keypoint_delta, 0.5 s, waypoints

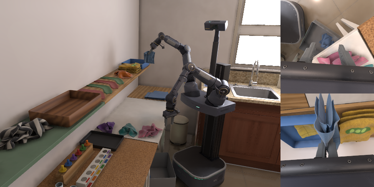R 101 322 2244, -55 82 16, -27 0 -96, 4. L 251 798 1530, 0 100 0, -86 0 -52, 55. Base. Camera 1670, 0 33 94, 100 -1 0

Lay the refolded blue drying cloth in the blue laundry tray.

R409499532501500505499500497 L499500500 B500500500
